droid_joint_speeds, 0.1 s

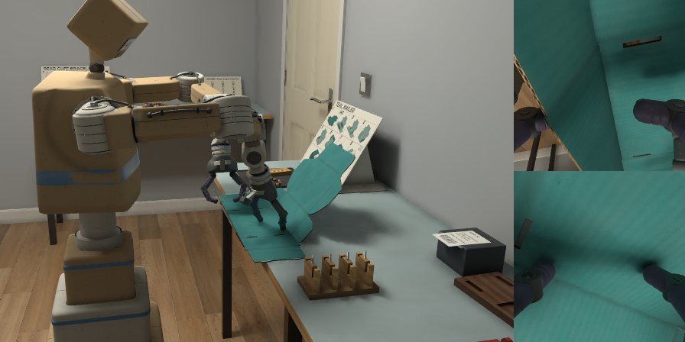R joints 98 7 -111 82 -56 -5 45, 487 -59 19, 28 18 -94, -52 86 1, 72, tips 0 -44 146, 0 44 147. L joints 95 22 -100 103 -61 3 -18, 376 71 38, 1 -34 -94, 99 -15 6, 45, tips 0 33 131, 0 -29 130. Torso joints 439. Base. Camera 82 -1463 589, 24 93 -27, 97 -24 2

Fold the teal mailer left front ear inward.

[0.01, 0.00, 0.01, 0.01, -0.01, 0.01, 0.01, 0.40, 0.000, -0.010, 0.004, 0.000, 0.000, 0.000, -0.05, 0.61, 0.00, 0.25, -0.04, 0.00, 0.06, 0.62, 0.000, 0.000, 0.000, 0.000, 0.000, 0.000, -0.006, 0.000, 0.000, 0.00]
